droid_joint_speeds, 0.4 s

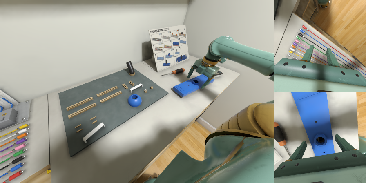R joints 109 108 -89 101 123 -107 -54, 359 -617 52, 9 -3 -100, -98 15 -9, 96. L joints 148 71 -114 115 149 -121 107, 459 354 159, 0 0 -100, -39 92 0, 43. Torso joints 169. Base. Head -37 44. Camera 213 -49 403, 57 -43 -70, -60 -80 0

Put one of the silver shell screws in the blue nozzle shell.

[-0.06, -0.29, 0.24, 0.37, 0.23, -0.34, 0.76, 0.13, 0.01, 0.00, 0.00, 0.00, 0.01, 0.00, 0.00, 0.61, -0.001, 0.000, 0.000, 0.000, 0.00, 0.00]
